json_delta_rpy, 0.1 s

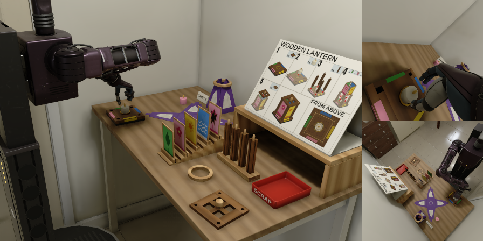R 402 147 886, 5 -4 -100, 97 24 4, 47, tips 12 9 104, 20 68 106, 5 69 106, -8 35 54, -18 33 49. Base. Camera -301 -1254 1512, 53 73 -42, 81 -59 1

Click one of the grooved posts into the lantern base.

{"arm": {"position": {"x": 0.1, "y": 0.3, "z": 9.8}, "rotation": {"roll": -0.1, "pitch": 0.1, "yaw": 0.0}}}
